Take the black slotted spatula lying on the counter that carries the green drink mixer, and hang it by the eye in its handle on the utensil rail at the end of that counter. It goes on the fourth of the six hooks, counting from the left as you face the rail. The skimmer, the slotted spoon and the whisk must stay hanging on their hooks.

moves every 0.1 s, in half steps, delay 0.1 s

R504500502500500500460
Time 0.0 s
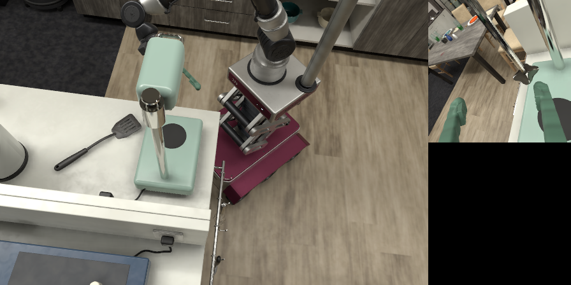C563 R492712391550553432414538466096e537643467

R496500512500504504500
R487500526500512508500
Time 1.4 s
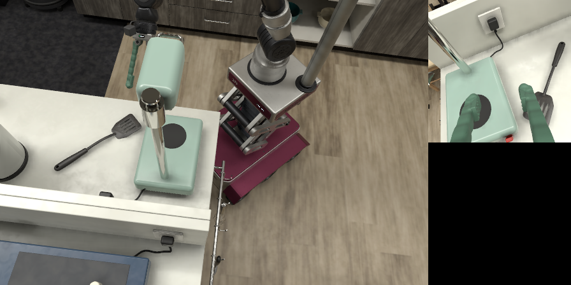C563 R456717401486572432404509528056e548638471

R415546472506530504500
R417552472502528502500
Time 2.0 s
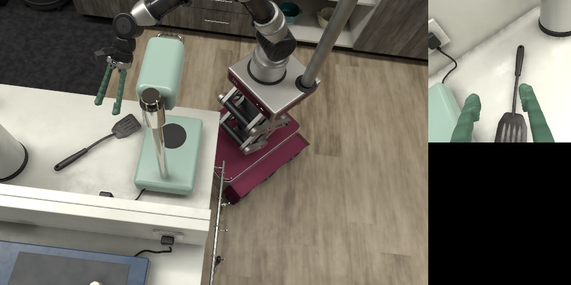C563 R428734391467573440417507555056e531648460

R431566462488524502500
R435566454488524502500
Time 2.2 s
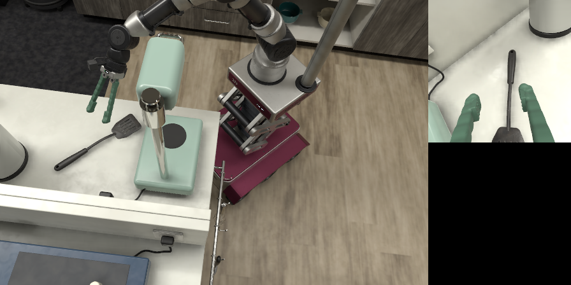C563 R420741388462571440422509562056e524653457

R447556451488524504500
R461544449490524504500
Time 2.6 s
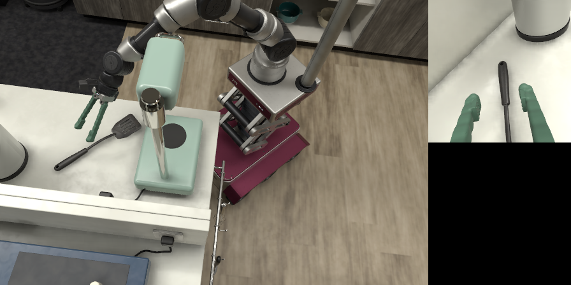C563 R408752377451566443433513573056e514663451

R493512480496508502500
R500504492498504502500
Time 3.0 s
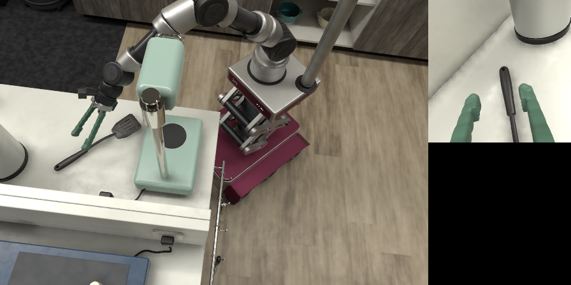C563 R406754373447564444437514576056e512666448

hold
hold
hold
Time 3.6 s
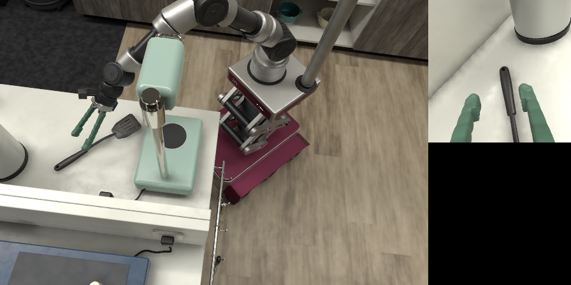C563 R407753373447564444437514576056e512666448

hold
R494516498500502500500
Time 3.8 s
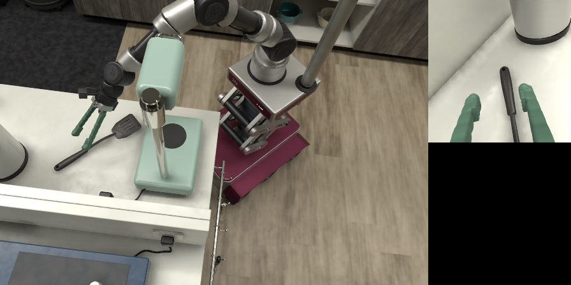C563 R407753373447564444437514576056e512666448

R482534490500504500486
R472554485
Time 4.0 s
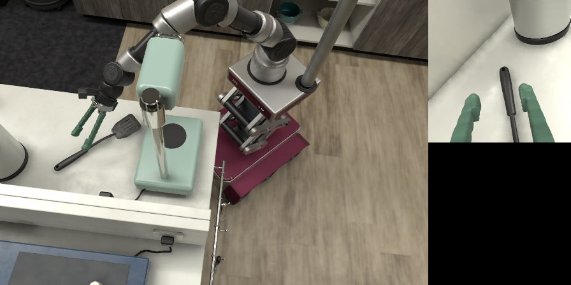C563 R406754372447564445437514577056e511667447

R470562485498504500500
R482554490
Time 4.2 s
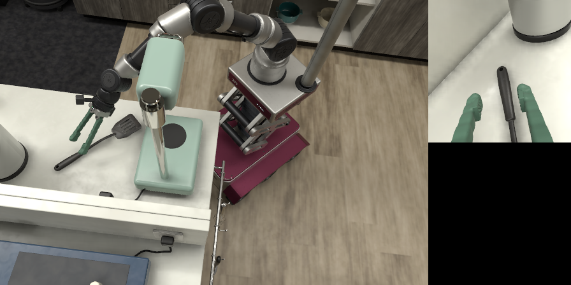C563 R402760370446564446438514577043e508672445

R494540494
R498526500
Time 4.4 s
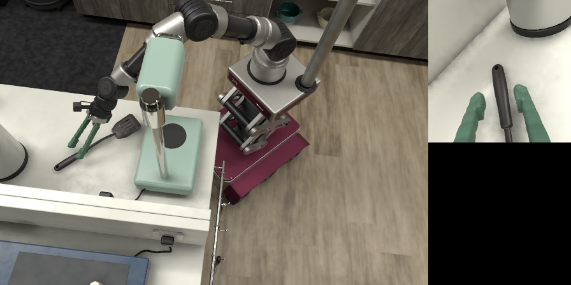C563 R399767368446565446439514578042e504678443

R500520504
R504510504
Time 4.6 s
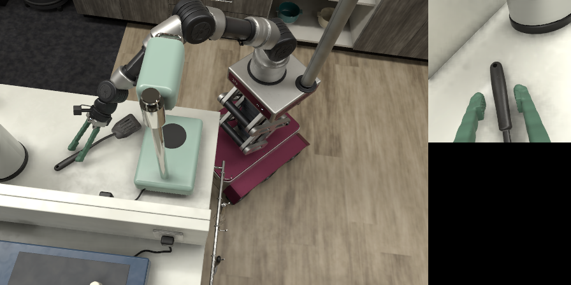C563 R398770367446564446439514578042e502681443

hold
hold
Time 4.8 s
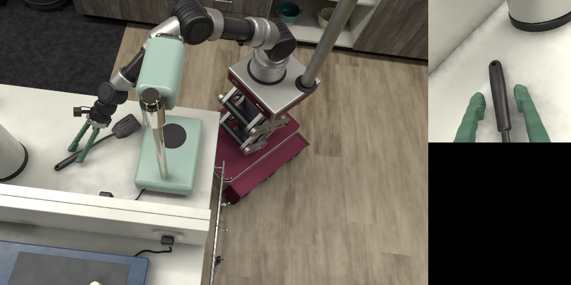C563 R398771367446564446439514578042e502681444

R506502506500500500460
R506500506500500500460
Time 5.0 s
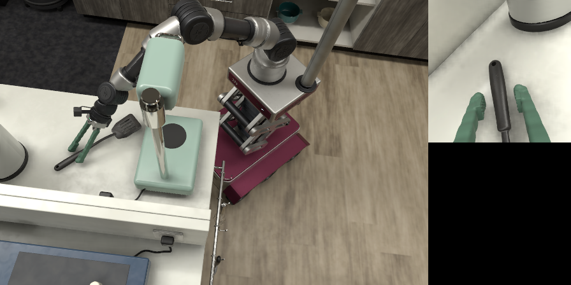C563 R398771367446564446439514578042e502681444

R506500506500500500463
hold
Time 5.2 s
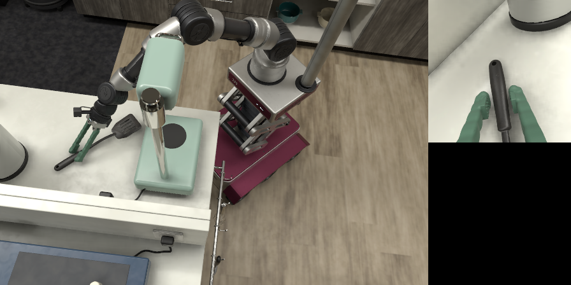C563 R398771367446564446439514578021e502681443

R504498506
R504486506
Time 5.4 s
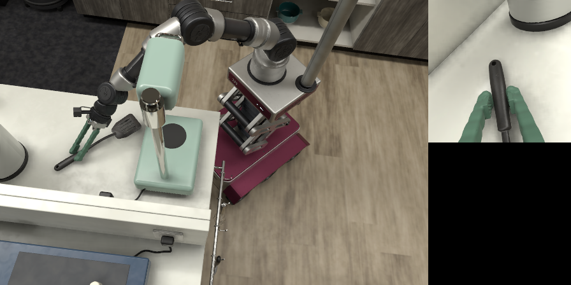C563 R398771367446565446439514578020e502681442

R506470508
R510450510
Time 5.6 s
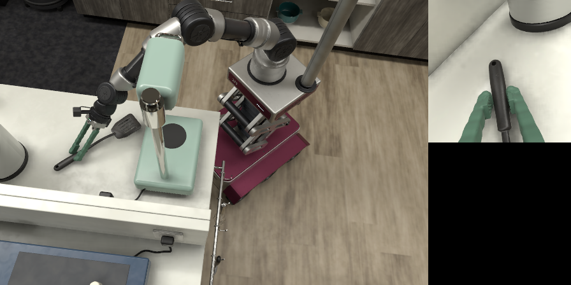C563 R398770367446565446439514578020e503680442

R512438512
R514446514
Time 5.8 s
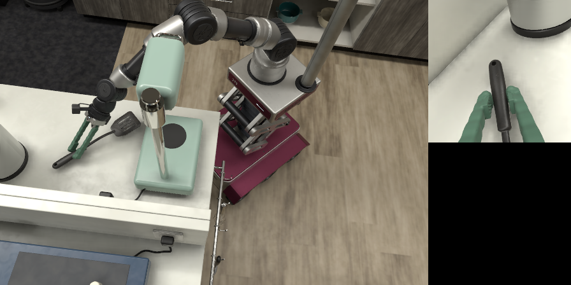C563 R399765367446564446439514578020e505677441

R516460512
R510478510
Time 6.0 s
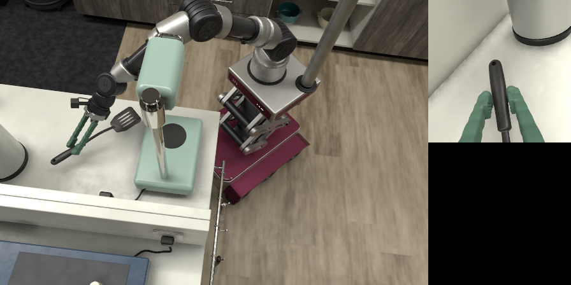C563 R400757368446564446439514578020e510672441

hold
hold
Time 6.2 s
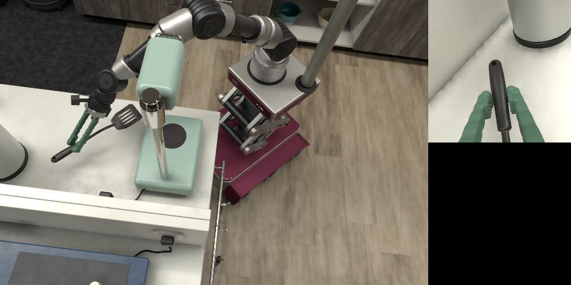C563 R401756369446565446439514578020e510672441

hold
R505488530500500506500
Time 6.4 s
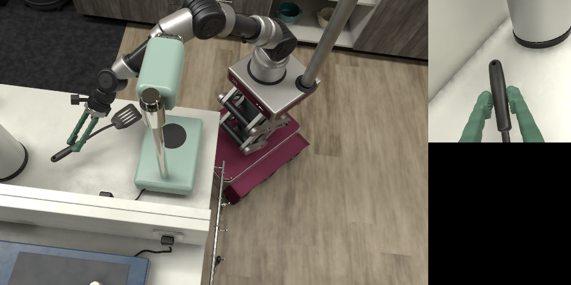C563 R401756369446565446439514578020e510672441

R506476560504498510500
R510466590508496512500
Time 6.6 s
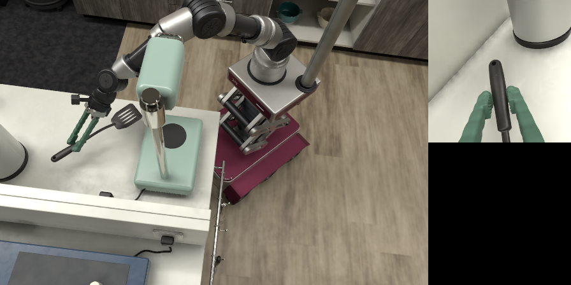C563 R401755370445564446438512578020e510670443

R521464601512496512500
R543468601516500508500
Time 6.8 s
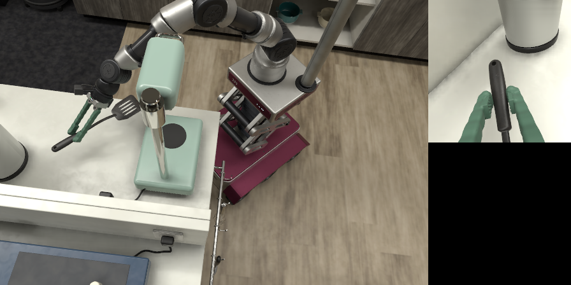C563 R401751379442563448437507577020e512666450

R563474594518504502500
R586480576516508500500
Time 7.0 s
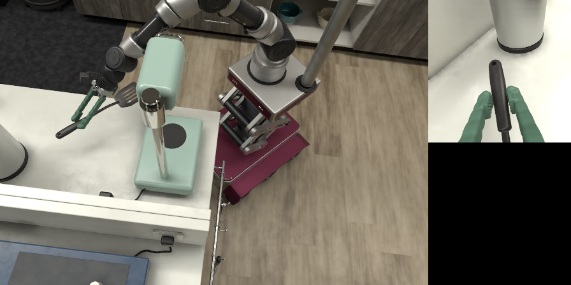C563 R405747389440564451437500577020e516659457

R600488559512510498500
R607494545508512496500
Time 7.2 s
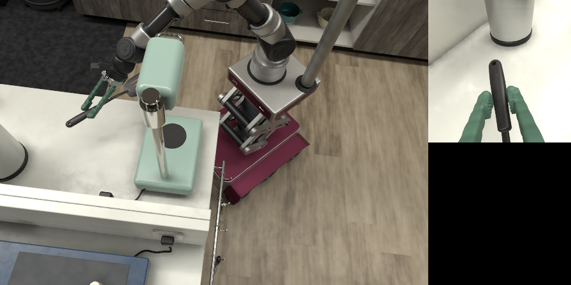C563 R414745397439566457438494579020e524652460

R615500533504512494500
R617502521500512494500
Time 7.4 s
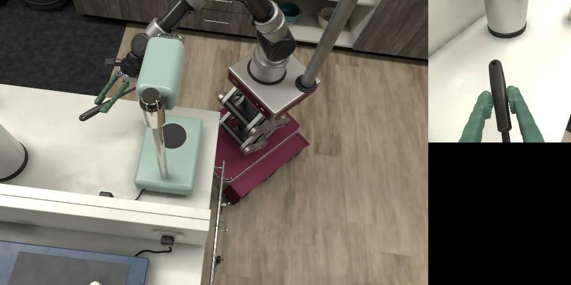C563 R427742402437568463443492582020e537644464

R616504513498512496500
R618506505496510498500
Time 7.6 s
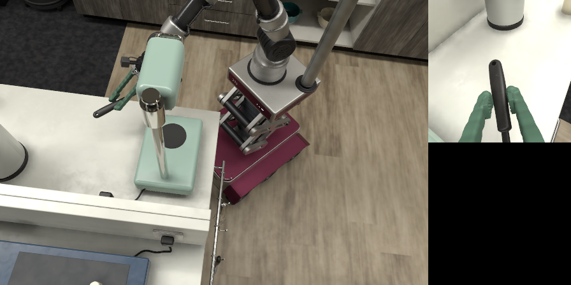C563 R436742403437569465445493583020e540642466

R616504495494510500500
R616500487492510500500
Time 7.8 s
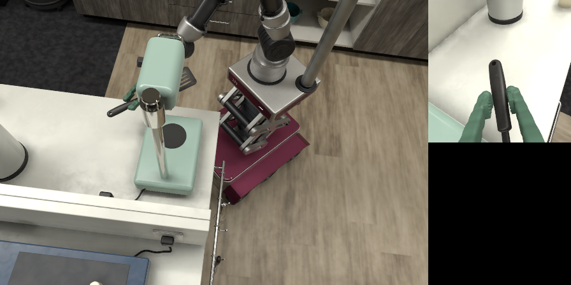C563 R448741403435569466449493586020e547639469

R614498481492510500500
R611498473492510502500
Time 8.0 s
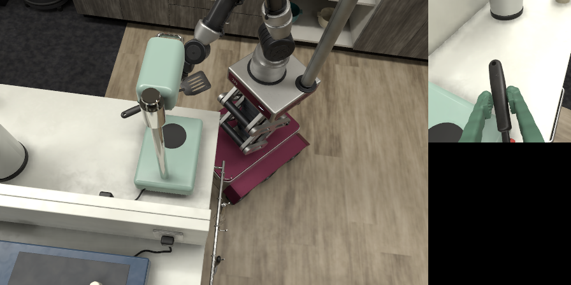C563 R463741401433567467453496588020e558636470

R609498467492510502500
R605498461494510502500
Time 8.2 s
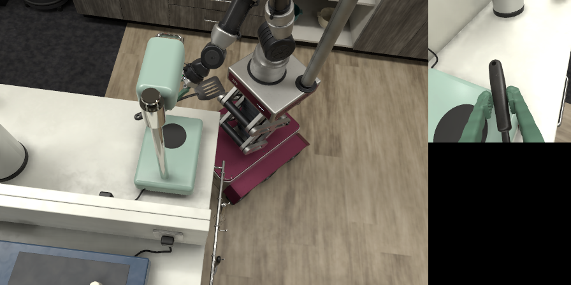C563 R475741397431565468456498590020e563635469

R603498455494508502500
R601500449494508504500
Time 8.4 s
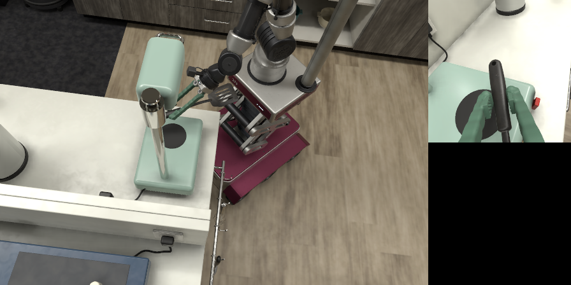C563 R483741394430564468459500591020e565635468

R595500443494510504500
R592502438494510502500
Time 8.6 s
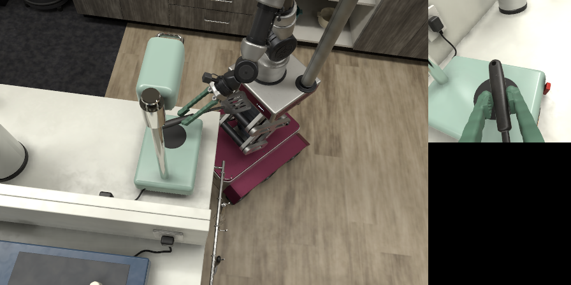C563 R494741388428562469461501592020e567635466

R590504434494508502500
R586506430494508502500
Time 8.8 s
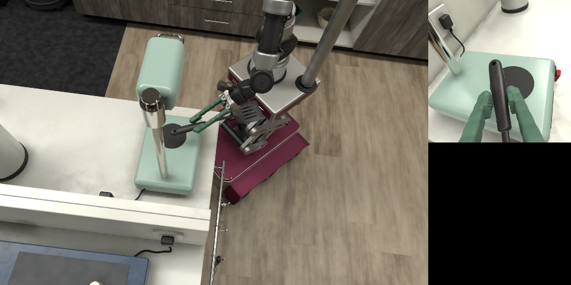C563 R504741381426560471465503594020e565636461

R580508426496508502500
R578510422496508502500
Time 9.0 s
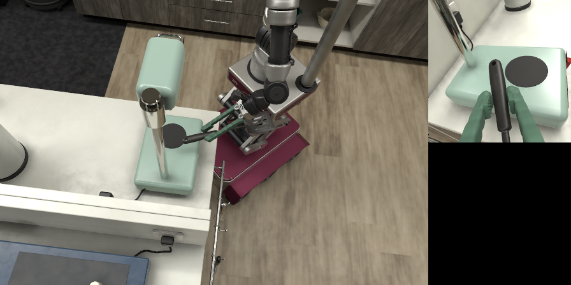C563 R513742374424559472468505595020e561638453

R576514420496508502500e459560385
R574516418496508502500
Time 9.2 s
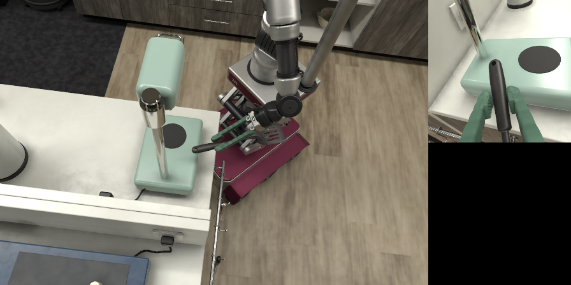C563 R521743365423558474472506596020e558642443

R570518416496508500500
R568520416496506500500
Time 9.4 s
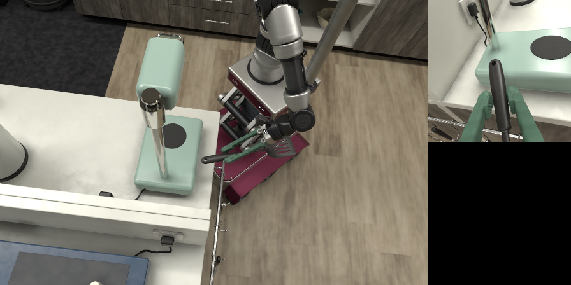C563 R531746354422558477476507597020e557651426

R568524416496506500500
R566530418494506500500
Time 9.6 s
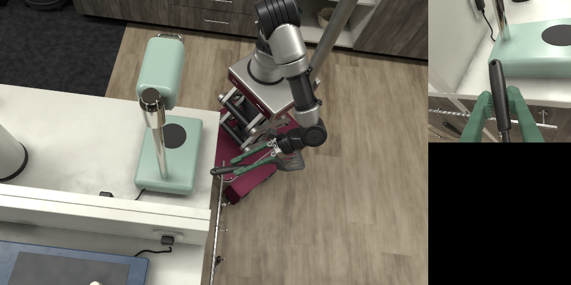C563 R537748347421558478479508597020e558654421

R566532420494504498500e514580414
R558530432494504498500
